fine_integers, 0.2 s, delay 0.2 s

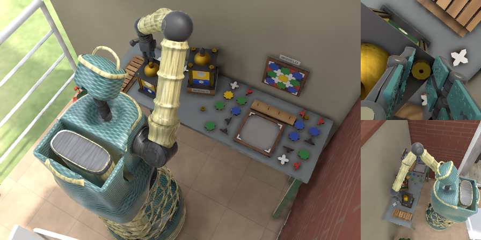R 558 155 182, 0 0 -100, 95 32 0, 27. Base. Camera -401 -694 1678, 40 29 -87, 49 -87 -6
55843,15495,18157,-18266,-25557,18,2733,0,0,0

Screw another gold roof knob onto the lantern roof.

55776,15430,20143,-18212,-25597,27,2752,3,2,1
